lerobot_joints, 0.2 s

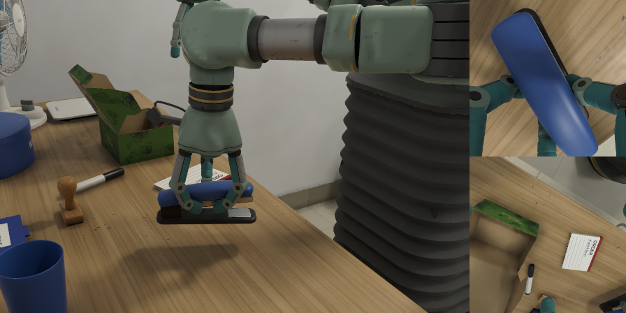R joints 110 60 -86 105 -125 136 87, 439 -339 1034, 0 1 -100, 0 100 1, 142, tips 0 -82 147, 71 41 147, -71 41 147. L joints 94 12 -97 67 -114 99 -89, 601 40 879, 4 -5 -100, -39 -92 3, 25, tips 0 23 146, 16 -12 144, -16 -10 144. Torso joints 284. Camera 852 594 1213, -43 -81 -40, -88 47 0
{"right_j1.pos": 110.0, "right_j2.pos": 59.6, "right_j3.pos": -86.4, "right_j4.pos": 105.4, "right_j5.pos": -125.3, "right_j6.pos": 136.1, "right_j7.pos": 87.3, "right_grip.pos": 100, "right_thumb_x.pos": 0.0, "right_thumb_y.pos": -81.8, "right_thumb_z.pos": 146.7, "right_index_x.pos": 70.7, "right_index_y.pos": 40.8, "right_index_z.pos": 146.7, "right_middle_x.pos": -70.7, "right_middle_y.pos": 40.8, "right_middle_z.pos": 146.7, "left_j1.pos": 94.3, "left_j2.pos": 11.9, "left_j3.pos": -96.8, "left_j4.pos": 67.2, "left_j5.pos": -114.5, "left_j6.pos": 99.1, "left_j7.pos": -88.5, "left_grip.pos": 18, "left_thumb_x.pos": 0.0, "left_thumb_y.pos": 23.2, "left_thumb_z.pos": 145.6, "left_index_x.pos": 15.9, "left_index_y.pos": -11.9, "left_index_z.pos": 144.3, "left_middle_x.pos": -15.6, "left_middle_y.pos": -10.2, "left_middle_z.pos": 144.0, "t1.pos": 284.4}

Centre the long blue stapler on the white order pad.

{"right_j1.pos": 111.5, "right_j2.pos": 61.8, "right_j3.pos": -88.6, "right_j4.pos": 103.5, "right_j5.pos": -126.4, "right_j6.pos": 136.6, "right_j7.pos": 82.6, "right_grip.pos": 100, "right_thumb_x.pos": 0.0, "right_thumb_y.pos": -81.8, "right_thumb_z.pos": 146.7, "right_index_x.pos": 70.7, "right_index_y.pos": 40.8, "right_index_z.pos": 146.8, "right_middle_x.pos": -70.7, "right_middle_y.pos": 40.8, "right_middle_z.pos": 146.8, "left_j1.pos": 94.3, "left_j2.pos": 5.2, "left_j3.pos": -96.3, "left_j4.pos": 65.9, "left_j5.pos": -114.8, "left_j6.pos": 99.3, "left_j7.pos": -83.0, "left_grip.pos": 7, "left_thumb_x.pos": 0.0, "left_thumb_y.pos": 15.5, "left_thumb_z.pos": 143.0, "left_index_x.pos": 12.9, "left_index_y.pos": -5.4, "left_index_z.pos": 141.8, "left_middle_x.pos": -12.7, "left_middle_y.pos": -4.6, "left_middle_z.pos": 142.0, "t1.pos": 284.4}
